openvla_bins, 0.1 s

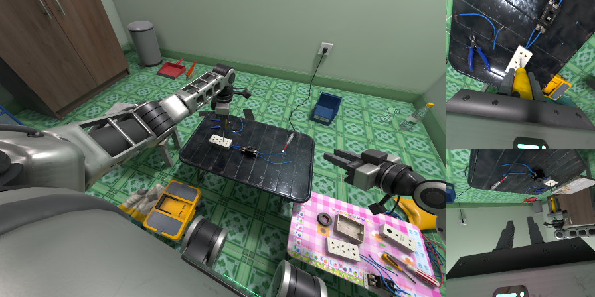R 314 18 482, -36 -33 87, -92 31 -26, 28. L 2 -103 703, 0 63 77, -10 77 -63, 27. Base. Head 26 51. Camera 890, 0 -64 -77

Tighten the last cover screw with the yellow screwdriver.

128 128 128 128 128 128 66 128 128 128 128 128 128 0 128 128 128 128 128
